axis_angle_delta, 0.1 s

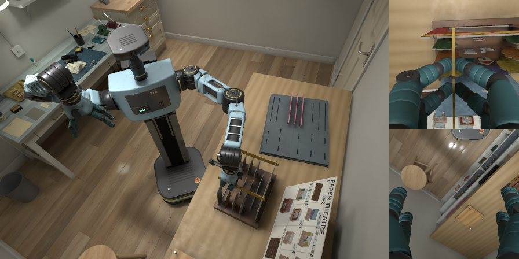R 367 -186 570, 0 0 -100, 0 100 0, 112, tips 19 -66 131, 19 66 131, -19 66 131, -19 -66 131. L 591 251 258, -3 1 -100, -69 72 2, 0, tips 19 6 130, 19 -7 131, -19 -7 130, -19 7 130. Base. Camera 968 117 1162, -61 5 -79, 25 96 -13

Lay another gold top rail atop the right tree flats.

right position: 0.0 0.0 0.0; index: 0.0 0.0 0.0; middle: 0.0 0.0 0.0
left position: 2.0 -1.8 -1.1; rotation: 0.09 -0.52 0.85 1.8; gripper: 0.0; thumb: 0.0 -1.4 -0.7; index: 0.0 2.1 -1.2; middle: 0.0 2.0 -1.1; ring: 0.0 -1.9 -1.1
base: 0.0 0.0 0.0
